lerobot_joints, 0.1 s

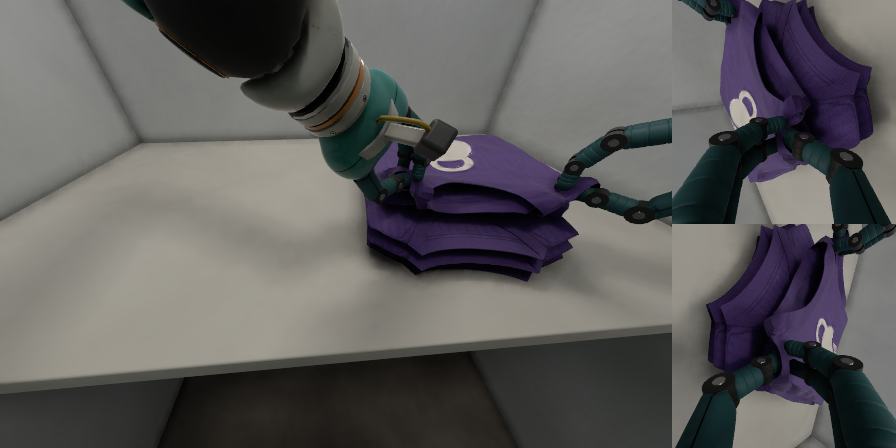R joints 27 72 -27 115 85 -40 -17, 476 -225 117, 48 60 -64, 41 49 77, 0, tips 0 -7 142, 12 8 144, -12 9 145. L joints 102 45 -109 121 -163 46 -80, 467 -28 119, 58 -50 -64, -49 42 -77, 0, tips 0 5 142, 12 -5 145, -12 -5 145. Torso joints 479. Base. Head 10 38. Camera 193 15 246, 78 14 -62, 17 -99 0
{"right_j1.pos": 27.4, "right_j2.pos": 72.3, "right_j3.pos": -26.8, "right_j4.pos": 115.1, "right_j5.pos": 85.5, "right_j6.pos": -40.2, "right_j7.pos": -17.1, "right_grip.pos": 0, "right_thumb_x.pos": 0.0, "right_thumb_y.pos": -6.8, "right_thumb_z.pos": 142.3, "right_index_x.pos": 11.5, "right_index_y.pos": 7.6, "right_index_z.pos": 144.4, "right_middle_x.pos": -11.5, "right_middle_y.pos": 9.3, "right_middle_z.pos": 145.2, "left_j1.pos": 102.1, "left_j2.pos": 44.7, "left_j3.pos": -108.8, "left_j4.pos": 121.3, "left_j5.pos": -163.2, "left_j6.pos": 45.6, "left_j7.pos": -79.6, "left_grip.pos": 0, "left_thumb_x.pos": 0.0, "left_thumb_y.pos": 4.6, "left_thumb_z.pos": 142.3, "left_index_x.pos": 11.5, "left_index_y.pos": -5.2, "left_index_z.pos": 144.7, "left_middle_x.pos": -11.5, "left_middle_y.pos": -5.3, "left_middle_z.pos": 144.5, "t1.pos": 479.3, "forward.pos": 0.0, "left.pos": 0.0, "turn_left.pos": 0.0, "pan.pos": 9.9, "tilt.pos": 38.1}

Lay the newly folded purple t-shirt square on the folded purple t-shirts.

{"right_j1.pos": 26.0, "right_j2.pos": 72.7, "right_j3.pos": -25.5, "right_j4.pos": 113.8, "right_j5.pos": 90.8, "right_j6.pos": -40.1, "right_j7.pos": -23.8, "right_grip.pos": 0, "right_thumb_x.pos": 0.0, "right_thumb_y.pos": 16.7, "right_thumb_z.pos": 127.5, "right_index_x.pos": 11.5, "right_index_y.pos": -11.6, "right_index_z.pos": 134.8, "right_middle_x.pos": -11.5, "right_middle_y.pos": -11.8, "right_middle_z.pos": 134.7, "left_j1.pos": 97.1, "left_j2.pos": 47.5, "left_j3.pos": -104.4, "left_j4.pos": 122.3, "left_j5.pos": -163.8, "left_j6.pos": 45.2, "left_j7.pos": -86.0, "left_grip.pos": 0, "left_thumb_x.pos": 0.0, "left_thumb_y.pos": -17.7, "left_thumb_z.pos": 127.6, "left_index_x.pos": 11.5, "left_index_y.pos": 14.2, "left_index_z.pos": 134.0, "left_middle_x.pos": -11.5, "left_middle_y.pos": 14.1, "left_middle_z.pos": 133.8, "t1.pos": 479.7, "forward.pos": 0.1, "left.pos": 0.0, "turn_left.pos": 0.0, "pan.pos": 9.9, "tilt.pos": 38.1}
